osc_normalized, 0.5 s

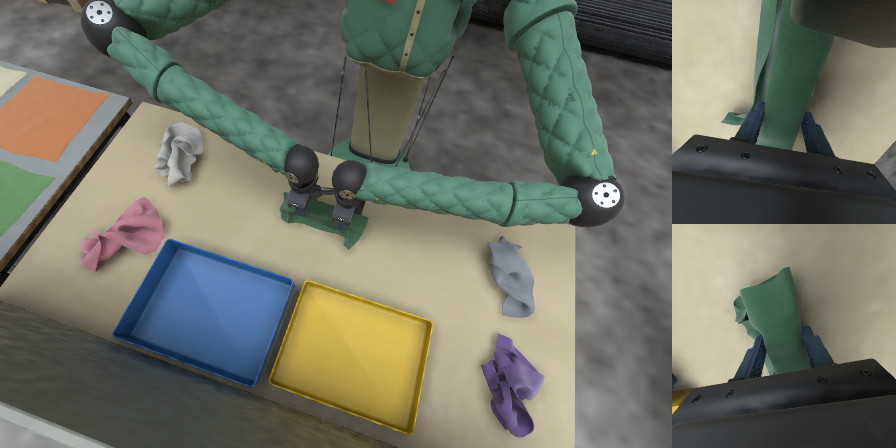R 617 -104 34, -1 0 -100, -100 2 1, 50. L 618 21 35, 0 0 -100, -100 2 0, 50. Base. Camera 988 84 847, -39 -9 -92, -31 95 4

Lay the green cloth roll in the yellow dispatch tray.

[0.077, 0.150, 0.180, 0.000, 0.000, 0.000, 0.26, 0.083, 0.152, 0.177, 0.000, 0.000, 0.000, 0.27, 0.000, 0.000, 0.000]
